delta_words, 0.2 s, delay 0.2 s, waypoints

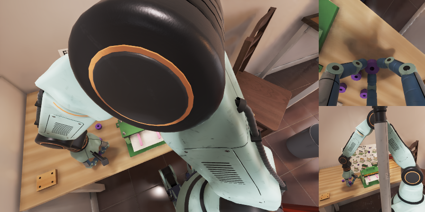R -242 587 125, 0 100 0, -89 -1 -46, 21, tips 0 -18 146, 17 9 146, -16 9 146. Base. Head -22 60. Camera 642, 0 87 50, 100 0 0

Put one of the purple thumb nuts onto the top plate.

R right 9 up 16 away 5 ccw 11 close 14t500512494i485491491m515492493 B500500500 E500499
